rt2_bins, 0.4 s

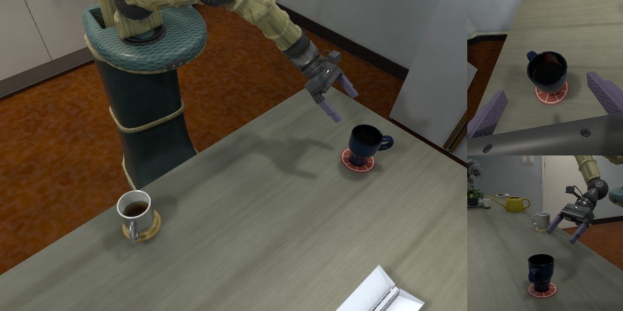R 570 369 183, 72 34 -60, 42 -91 0, 110. Camera 1047 -293 846, -55 35 -76, 53 85 0

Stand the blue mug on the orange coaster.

0 125 129 128 128 128 129 1
